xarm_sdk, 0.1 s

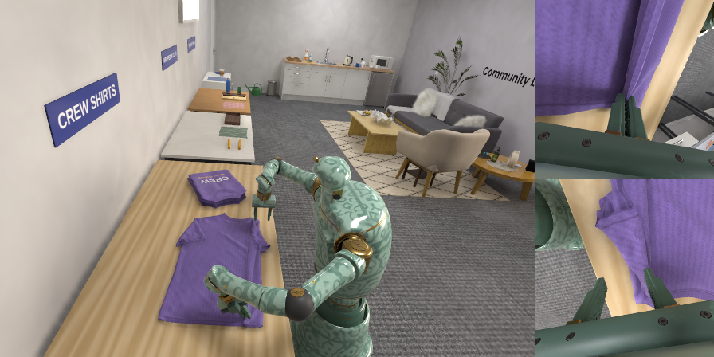R 413 -203 900, -1 0 -100, 100 -1 -1, 55. L 492 292 813, -52 1 -86, -86 1 52, 3. Base. Camera 566 1048 1781, -11 -88 -46, -99 8 9
right.set_servo_cartesian([413.2, -202.6, 899.9, -179.2, -0.1, 89.6])
right.set_gripper_position(422)
left.set_servo_cartesian([492.5, 291.6, 813.2, 148.8, 0.2, -90.7])
left.set_gripper_position(24)
base.move(0.0, 0.0, 0.0)

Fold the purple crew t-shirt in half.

right.set_servo_cartesian([402.8, -176.8, 885.4, -179.4, -0.5, 89.7])
right.set_gripper_position(399)
left.set_servo_cartesian([492.6, 291.9, 813.0, 148.7, 0.2, -90.7])
left.set_gripper_position(17)
base.move(0.1, -0.1, 0.0)
